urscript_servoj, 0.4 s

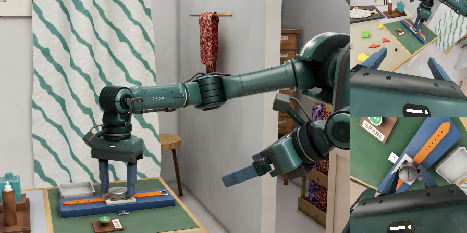R joints 76 23 -71 58 -108 93 -20, 602 -191 42, 1 0 -100, 79 -61 1, 57. L joints 15 38 -11 138 -119 70 3, 413 111 161, 55 -69 -48, -75 -65 8, 110. Torso joints 386. Base. Camera 770 961 433, -25 -95 -19, -97 26 -1
servoj([1.3230, 0.4056, -1.2368, 1.0120, -1.8907, 1.6305, -0.3559]) # right
rq_move(122) # right
servoj([0.2666, 0.6596, -0.1892, 2.4170, -2.0830, 1.2284, 0.0498]) # left
rq_move(0) # left
set_torso([0.386])
set_base([0.000, 0.000, 0.0000])

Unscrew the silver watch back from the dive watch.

servoj([1.2972, 0.4000, -1.1810, 1.0169, -1.9312, 1.6533, 0.4923]) # right
